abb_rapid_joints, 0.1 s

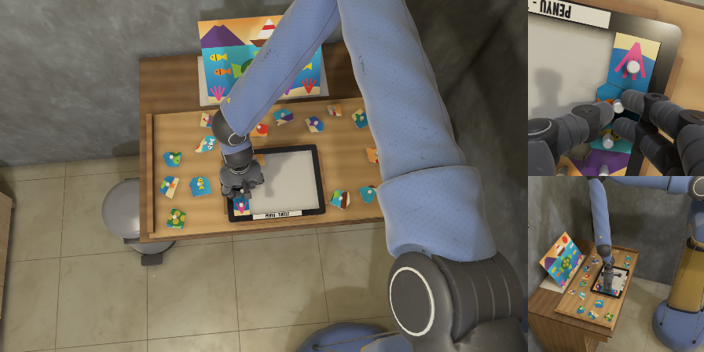R joints 20 94 -72 115 -39 -15 98, 325 -665 45, 0 0 -100, 100 9 0, 2, tips 0 -14 177, 15 14 179, -15 8 177. Torso joints 915. Base. Camera 322 -210 1348, -5 -35 -94, -99 14 0
MoveAbsJ [20.2,94.4,-72.4,114.6,-39.1,-15.5,98.5], vmax, fine, tool0;
g_MoveTo 2.2;
Set_thumb [0.0,-13.6,176.8];
Set_index [15.2,14.0,178.6];
Set_middle [-15.2,8.2,177.1];
Set_torso [914.7];
Set_base [0.0,0.0,0.0];

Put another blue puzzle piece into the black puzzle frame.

g_MoveTo 7.8;
Set_thumb [0.0,-16.6,176.7];
Set_index [15.2,17.6,178.5];
Set_middle [-15.2,12.2,177.1];
Set_base [0.0,0.1,0.0];
